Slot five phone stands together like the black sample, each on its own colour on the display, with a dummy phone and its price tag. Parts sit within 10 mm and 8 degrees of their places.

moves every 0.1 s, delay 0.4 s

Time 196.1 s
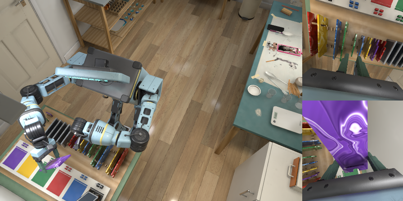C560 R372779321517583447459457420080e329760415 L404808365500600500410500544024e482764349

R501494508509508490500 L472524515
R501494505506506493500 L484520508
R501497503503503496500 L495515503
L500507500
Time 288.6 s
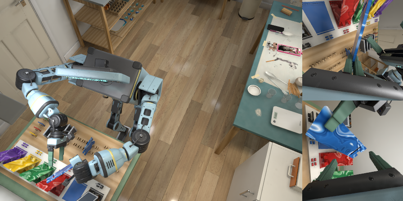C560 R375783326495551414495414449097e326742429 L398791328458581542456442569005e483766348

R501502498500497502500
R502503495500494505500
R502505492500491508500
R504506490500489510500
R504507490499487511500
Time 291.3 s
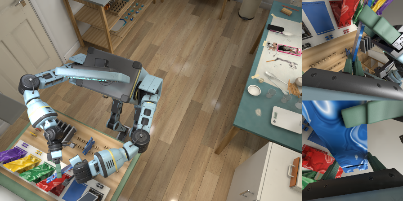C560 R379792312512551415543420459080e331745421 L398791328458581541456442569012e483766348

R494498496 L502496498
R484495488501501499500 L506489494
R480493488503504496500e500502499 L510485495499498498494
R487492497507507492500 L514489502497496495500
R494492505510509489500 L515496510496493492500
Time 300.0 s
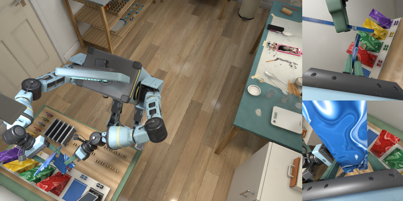C560 R373773329552582476420538454080e334748417 L385787326419537454497575566005e503745355

hold
L500500500
hold
hold
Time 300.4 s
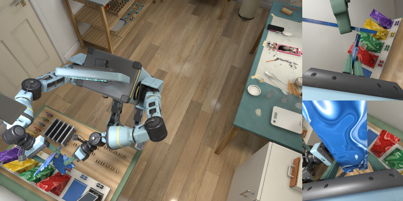C560 R373774329552582476420538454080e334748417 L385786326420537454497575566005e503744356

hold
L500499500
L499497499
L498495500
L497495502
L497496503
L497496503
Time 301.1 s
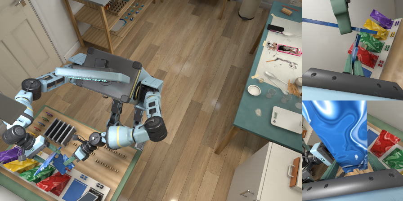C560 R373774329552582476420538454080e334748417 L385786326419537454497575566005e503744356

L497497503e498503498
L496496504e499505497
L496496504e499504498
L496495505
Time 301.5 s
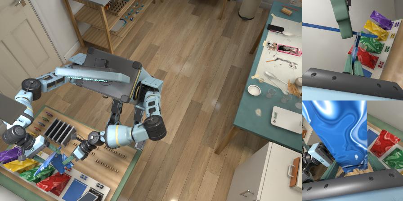C560 R373774330552582476420538454080e334748417 L384784326420538454497575566005e502743357

L496495505
L496495505
L496495505
L496495505
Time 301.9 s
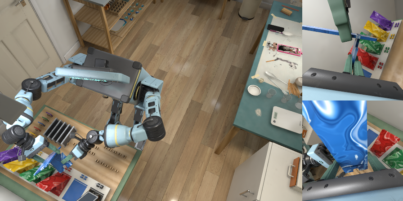C560 R373773330552582476420538454080e334748417 L382783327420538453497575566005e501743356

L496495505
L496495505
L495495505
L495495505
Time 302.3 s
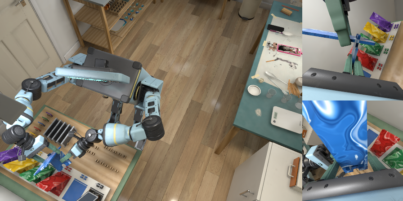C560 R373773330552582476420538454080e334748417 L381782329420538453497575566005e500743356

L497495504
L498496503
L498497503
hold
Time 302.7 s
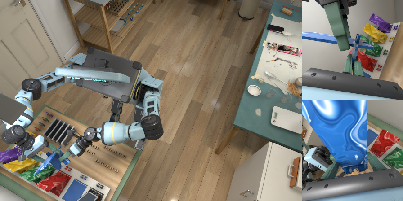C560 R373773330552582476420538454080e334748417 L379781330420538453497575566005e499742357

hold
L498498503500501501540
hold
hold
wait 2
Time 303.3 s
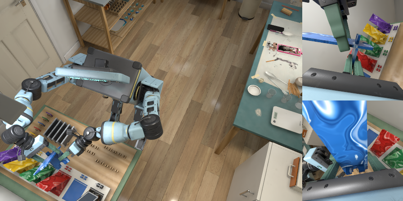C560 R373773330553582477420538454080e334748417 L379780330420538453497575566005e498741357

hold
L507497503e508502499
L517492509e520502500
R503502500499502501500 L527491514501498499540e527503501
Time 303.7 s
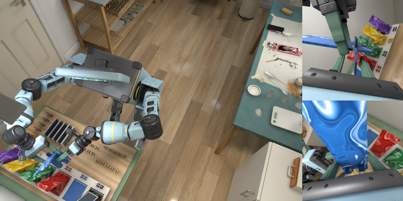C560 R373774329552582476420538454080e334748417 L379780331420538454497575566045e498741357

R506508498498506502500 L535495516505494498540e530507501
R509513496496510503500 L534502513509491498536e525511499
R513518494494513505500 L527511508511488497500e514507499
R514520493493514506500 L523516504513487496500
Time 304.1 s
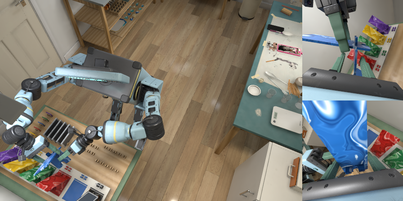C560 R373774329552582476420538454080e334748417 L382778333420537454497575566045e502742357

R514522494493515506500 L521517504513486496500e504504498
R514521494493515506500 L522516503513486497500e503509496
R515521494493515506500e512486501 L522517504513487497500
R515521494493515505500e513491496 L522516504513487496500
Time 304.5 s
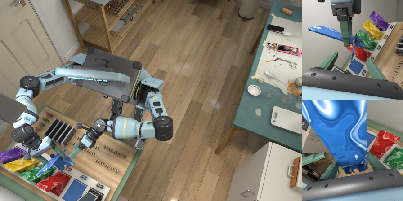C560 R377779328544582464412531464080e331746420 L396779338427545449490567573086e512745357

R514520494493515505500e515494493 L522516505513486496500
R513520494493516506500e519496490 L521516505512486496500
R514522495493516506500e521501486 L522517505512487496500
R513520493493515506500e521506483 L522515504513487497500
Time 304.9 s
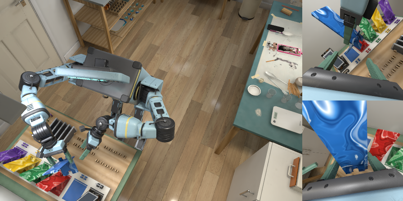C560 R384789325526581448404520482080e334740422 L406786340441559446477552582086e514747356

R510522490494516506500e522512480 L522516505513486497500
R504525484494516505500 L522516506513486496500
R497528478495516505500 L521516506513487496500
R491528474496516505500 L521515505512487497500
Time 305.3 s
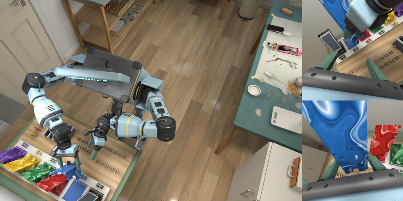C560 R390799323506576436401511503080e342738418 L415793342456572447462538584086e516747357

R487526473497514504500 L522515506512486497500
R487521477498510503500 L522515507513486496500
R491513485498506502500 L521515507513487496500
R495506493499503501500e507506496 L521515507513487497500
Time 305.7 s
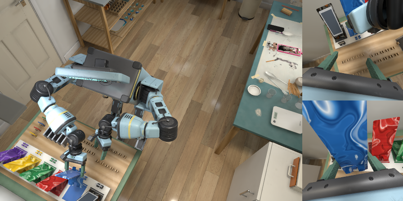C560 R392810316483571431404503527080e353745408 L425800344470584455446524581086e518748357

R498501498e504500499 L521515507513487497500
L521515507513487496500
L521515507513486496500e509506501
L520513506512487497500
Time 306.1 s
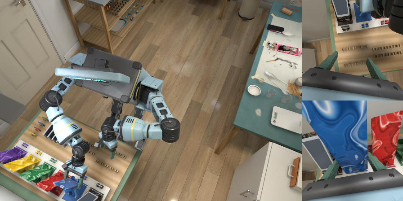C560 R387819306469567433409500542080e362755401 L435807347483593467431513571086e521751357

L519512506511488497500
L515510506509491497500
L509506503505494498500
L504503501502497499500
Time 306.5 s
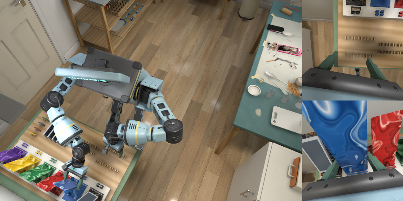C560 R387820305468567433409500542080e363755401 L444814350493598483418504557086e525754357

L501501501501499500500
hold
L500500500
hold
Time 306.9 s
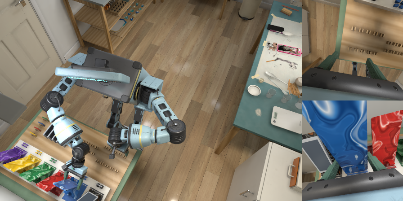C560 R387820305468567433409500542080e363755401 L451818352498600496411500545086e529757357

hold
R500510498504501498500
R500521495508501496500
R499524494509500496500
R499520495508500496500
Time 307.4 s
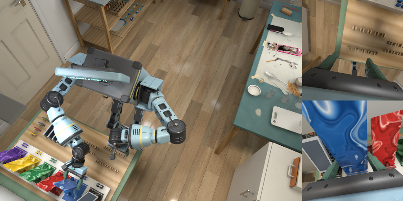C560 R387820305469567433409500542080e363755401 L451818352498600496410500545086e529757357

R499516497508500496500
R499512498507500497500
R499508497506500497500
R499507498506500497500
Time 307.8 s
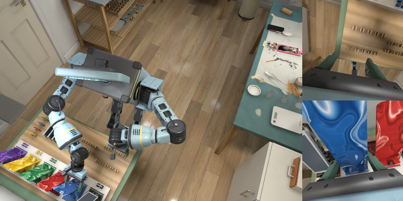C560 R386828303472576441410500543080e363762399 L451818352498600496410500545086e529757357

R500505499504500498500
R500503499502500499517
hold
hold
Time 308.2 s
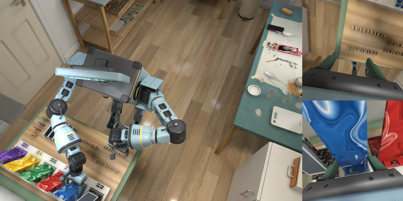C560 R386833302476583449410500543080e365769397 L451818352498600496410500545086e529757357

hold
R500500500
hold
R500498501
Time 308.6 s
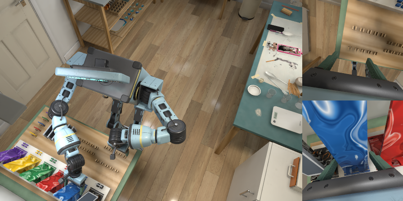C560 R386834302477585452410500543097e366771396 L451818352498600496410500545086e529757357

R503489507e497486502
R505479514501500500460e492477506
R500475526503499499460e480471510
R493477537505498498460e468468516
R485485544508497498500e461472521
R479490546510496497500e459479522
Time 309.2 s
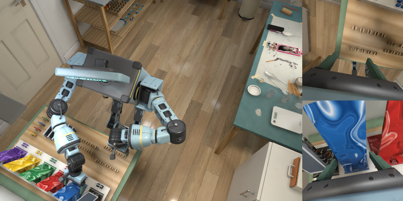C560 R387831304477585452410500543097e366769397 L451818352498600496410500545086e529757357

R477497548511495496500e458485524
R476497549511495497460e460486527
R476496549510495497460
R477496548510495497468
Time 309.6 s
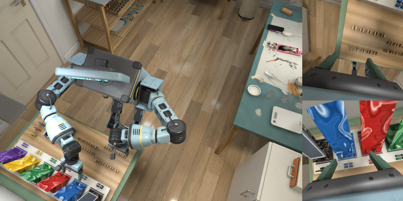C560 R383822320481589458408499539093e353755403 L451818352498600496410500545086e529757357

R476496549511496496500
R476496549511496496500e468497531
R476496549511495497500e471497532
R476496549511495497500e472500533
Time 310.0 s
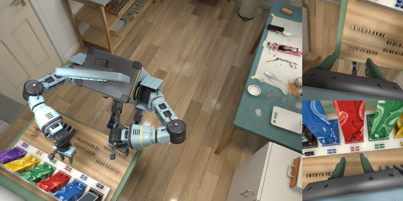C560 R373820341488595470405498532036e336749415 L451818352498600496410500545086e529757357

R476496549511495497500e473503534
R477498548511495497500e476504534
R480507541509496497500e480508528
R484518532507497498500e484511520
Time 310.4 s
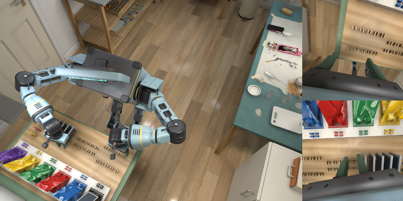C560 R363818362494599484403498525025e321748429 L451818352498600496410500545086e529757357

R491519518
R497515506502500499500
R500508500
R500503500501500500500
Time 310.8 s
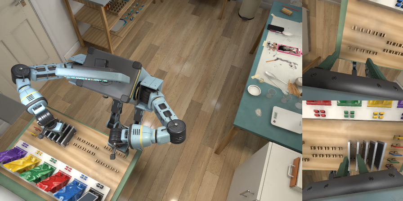C560 R354820382499600497402500519025e311750443 L451818352498600496410500545086e529757357

R500500500
hold
B500500499
B500500490
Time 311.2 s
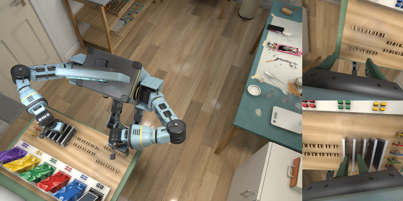C560 R352825384500600500402500518025e308753445 L451818352498600496410500545086e529757357

B500500473
B500500456
B500500444
B500500440
B500500443
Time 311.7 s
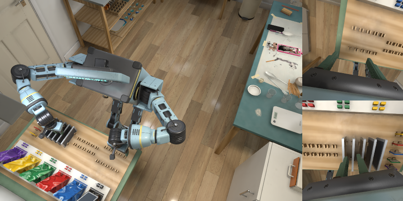C560 R351825385500600501402500519025e308753447 L450818352498600496411500546086e528757357

B500500452
B500500467
B500500485
hold
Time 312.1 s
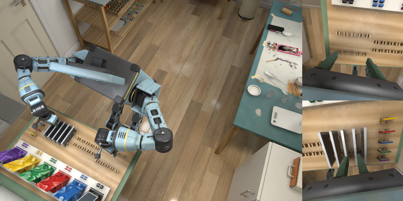C560 R339825401500600500406500534025e306753468 L431818352497600497419500559086e509757345

hold
hold
hold
R501512500 L487497502500499505500
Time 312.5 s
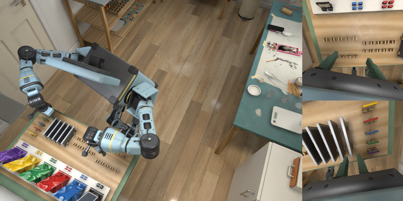C560 R333825413500600500410500544025e307753483 L419818354497600497426500567086e495757338

R503524499 L474493504500497510500
R503531498 L463490505501496514500
R503531498 L455488506501496517500
R503523499499500500500e499507494 L452487506501496518500e484497499
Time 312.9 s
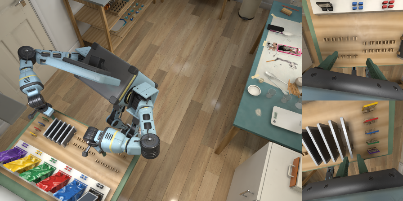C560 R333825412500600500410500544025e307753482 L419818354497600497426500567086e496757339

R502514500499500500474 L451486506501495519500e483496500
R500506500 L452485506501495519500
R500502500 L452485506501495519500
L452485506500495519500
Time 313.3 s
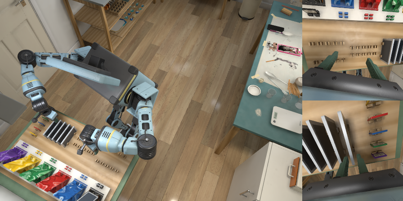C560 R334837411500600501410500544025e306759479 L404814356478597497424484563086e491757338

R500498499 L452485506500495520500
R500486500 L453485505501496520500e478502501
R501471500 L454485505501496519500
R501458499499499499500 L457484505501495518500
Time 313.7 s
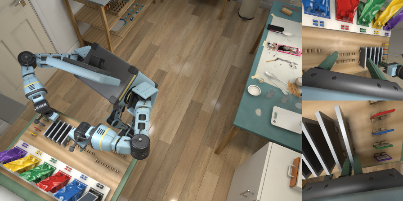C560 R335841412500600500410500544007e306759478 L383808359452588496427462557086e483756338

R501452496498498498500 L461486505501496516500
R503462487493496495500e503489508 L473491503500497511500
R506475477489494492500 L485496501500498507500
R507485473487493490500 L494497500
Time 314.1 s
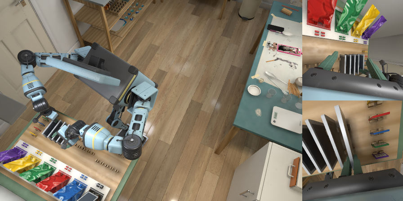C560 R335834411500600500410500544007e306757479 L362801362429570493437442552086e473758338

R507490473486493490500
R507492474486493490500 L500500500
R507492473485492490500
R507492473486492490500
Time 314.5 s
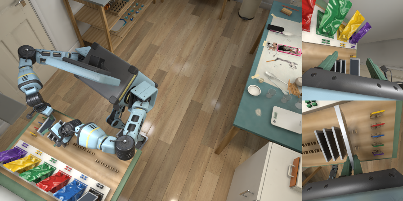C560 R336818406508599491408511538007e307753483 L349797364418557491446431549086e465761338

R507491474486493489500 L500500500
R507490474486493489500e497515495
R507490475486493490500e498513494
R507491476486493491500
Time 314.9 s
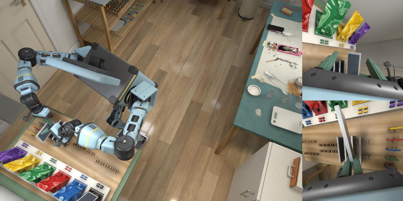C560 R339814394525593472408531522007e305759483 L349797364418556491447431549086e465762338

R506492479488494492500
R504494486492496494500
R502496492495498496500
hold
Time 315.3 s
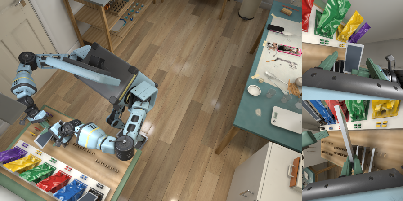C560 R342810382543580458413548504007e303765481 L349797364418556491447431549086e465762338

R501500499
hold
hold
hold
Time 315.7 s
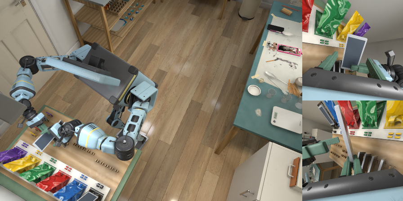C560 R344807376553570451418556491007e303771479 L349797364418556491447431549086e465762338

L493504499499501500500
L486508498
L483510498499501499500
L484509499e486503503
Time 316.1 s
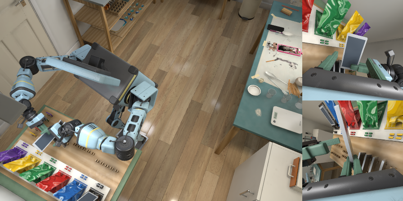C560 R344807375553569451418556491007e303771478 L349797364418556491447431549086e465762338

L488508499e489501503
L492505499
L496502499
hold
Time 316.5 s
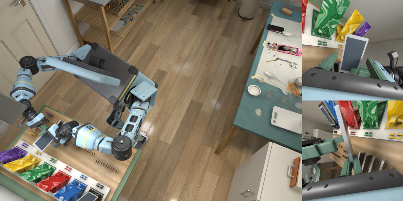C560 R344807375553569451418556491007e303771478 L344799363418557491447432550086e460763339

hold
L501500500500500500460
L500500500500500500460
L500500500500500500460
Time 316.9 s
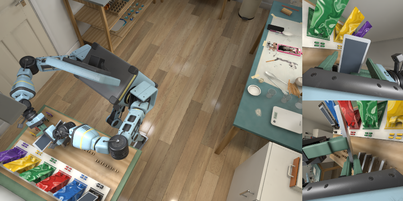C560 R344807376553569451418556491007e303771478 L340802363418557491447432551086e457764340

R500500500500499500500 L500500501500500501460
R500500500500499500523 L500500501500500501490
L500500500500500500490
L500500501500501500490
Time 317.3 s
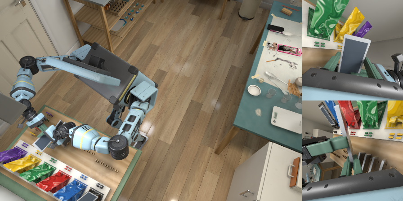C560 R344807376553569451418556491007e303771478 L340802363418557491447432551068e457764340

hold
L500500500
hold
R499499502 L501500498499499500500
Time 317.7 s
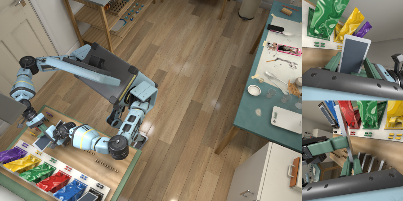C560 R344807376553569451418556491007e303771478 L340802363418557491447432550067e457764340

R494491507 L508501490497498498500
R488484513501501500495 L516502480494496495500
R487487518504503503500 L525502469490494492500e516487499
R491496522508504507500 L530503462488493491500e520485499
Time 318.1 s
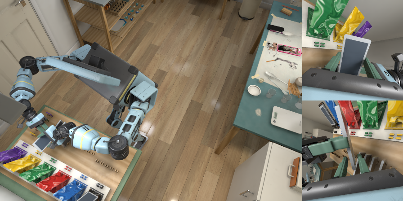C560 R344807375553569451418556490030e303771478 L340802363418557491447432551067e457764339

R497505521511506509500 L532504460487492490500e520487499
R501512518513507509500 L533504458487492490500e518489500
R502515518514507509500 L533504458487492490500e518491500
R503515518514507510500 L533503459487492490500e516493500
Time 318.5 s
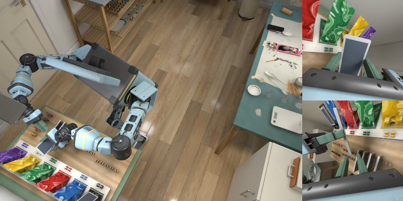C560 R340803381551572452417555494025e302769483 L347803354423561481440441553067e462761339

R503514518513507510500 L533502459487492490500e516494500
R503514518513507510500e506483494 L533503459487492490500e514494501
R503514518513507510500e507483492 L532503459487492490500e512497500
R503514518513507510500 L532503459487492490500e511498500
